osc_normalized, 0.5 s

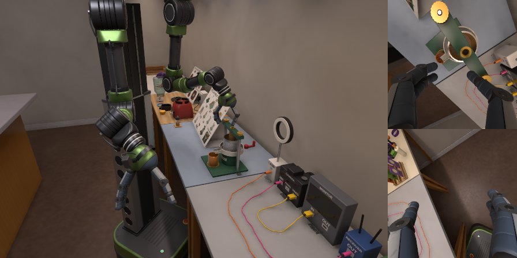R 460 -519 292, 36 -36 -86, -89 -42 -19, 126, tips 0 -75 146, 12 74 147, -12 74 147. L 397 148 261, 0 0 -100, 100 9 0, 55, tips 0 37 146, 12 -36 147, -12 -36 147. Base. Camera 833 -878 745, -47 77 -43, 86 52 0

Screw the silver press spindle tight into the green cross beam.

[0.002, -0.002, -0.002, 0.000, 0.000, 0.000, -1.00, 0.000, 0.000, 0.000, 0.000, 0.000, 0.000, 0.000, 0.000, 0.000, -0.002, 0.001, -0.003, 0.006, -0.004, 0.000, 0.13, 0.000, 0.000, 0.000, 0.000, 0.000, 0.000, 0.000, 0.000, 0.000, 0.000, 0.000, 0.000]
